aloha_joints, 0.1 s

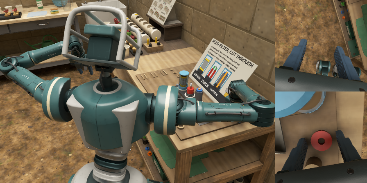R joints 100 86 -114 95 -100 71 63, 403 -541 27, 11 -14 -98, -79 -62 0, 53. L joints 118 69 -95 126 -87 90 57, 406 272 235, 34 0 -94, 0 -100 0, 51. Torso joints 333. Base. Camera -613 -270 834, 81 20 -55, 22 -98 -4
[2.054, 1.202, -1.659, 2.196, -1.510, 1.578, 0.993, 0.46, 1.741, 1.503, -1.992, 1.659, -1.749, 1.234, 1.107, 0.48, 0.333, 0.000, 0.000, 0.000]

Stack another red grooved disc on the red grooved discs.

[2.054, 1.202, -1.659, 2.196, -1.510, 1.578, 0.993, 0.46, 1.741, 1.499, -1.991, 1.651, -1.738, 1.238, 1.099, 0.27, 0.333, 0.000, 0.000, 0.000]
